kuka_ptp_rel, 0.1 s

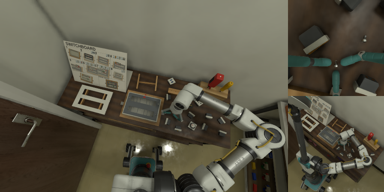R joints 120 55 -106 117 -85 83 83, 490 -180 -20, 0 0 -100, -92 38 0, 22, tips 0 -17 167, 15 9 168, -15 8 167. Torso joints 157. Base. Camera 272 -2 862, 36 4 -93, 9 -100 0

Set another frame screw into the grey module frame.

GRIP(15.1)
SET_thumb({thumb_x 0.0, thumb_y 4.7, thumb_z -0.5})
SET_index({index_x -4.2, index_y -2.6, index_z -0.9})
SET_middle({middle_x 4.1, middle_y -2.0, middle_z 0.1})
